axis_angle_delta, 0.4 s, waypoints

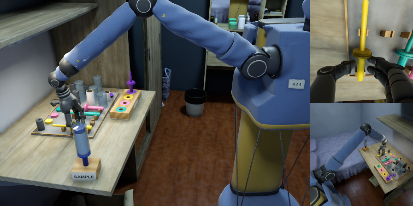R 77 -1088 914, -7 20 -98, -98 17 10, 29, tips 0 -25 177, 15 25 178, -15 27 178. Base. Camera 1242 -714 1658, -88 1 -48, 3 100 -2

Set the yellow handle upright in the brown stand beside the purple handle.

position: 0.0 0.2 -0.7; rotation: -1.00 -0.05 -0.01 0.2; gripper: 1.4; thumb: 0.0 0.9 0.0; index: 0.0 -0.8 0.0; middle: 0.0 -0.6 0.0
base: 0.0 0.0 0.0
